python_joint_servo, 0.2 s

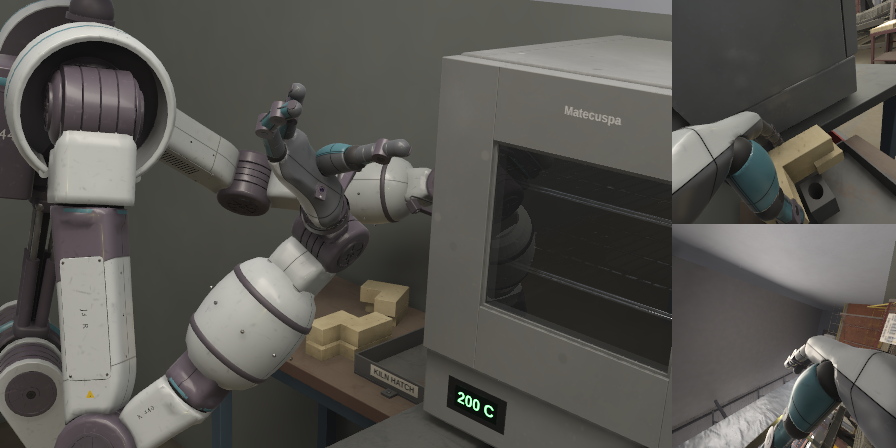R joints 3 16 30 140 -109 -70 129, 254 -580 1410, 22 -80 56, -90 6 43, 119, tips 21 -14 152, 30 130 154, 6 130 155. L joints 62 15 -55 75 77 -65 -29, 712 -138 935, -13 -16 -98, -29 95 -11, 93, tips 21 -2 153, 30 -116 155, 5 -114 154. Torso joints 553. Base. Camera -157 -1570 1642, 36 88 -31, 93 -37 3
right.servo_j([0.056, 0.283, 0.520, 2.449, -1.899, -1.221, 2.256])
right.gripper.move(0.119)
right.move_thumb(0.021, -0.014, 0.152)
right.move_index(0.030, 0.130, 0.154)
right.move_middle(0.006, 0.130, 0.155)
left.servo_j([1.081, 0.258, -0.955, 1.315, 1.344, -1.137, -0.511])
left.gripper.move(0.093)
left.move_thumb(0.021, -0.002, 0.153)
left.move_index(0.030, -0.116, 0.155)
left.move_middle(0.005, -0.114, 0.154)
torso.move(0.553)
base.move(0.000, 0.000, 0.000)

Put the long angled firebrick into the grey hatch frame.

right.servo_j([0.053, 0.283, 0.520, 2.451, -1.900, -1.221, 2.257])
left.servo_j([1.087, 0.243, -0.957, 1.293, 1.351, -1.143, -0.534])
left.gripper.move(0.078)
left.move_thumb(0.023, -0.033, 0.152)
left.move_index(0.030, -0.097, 0.156)
left.move_middle(0.006, -0.105, 0.153)
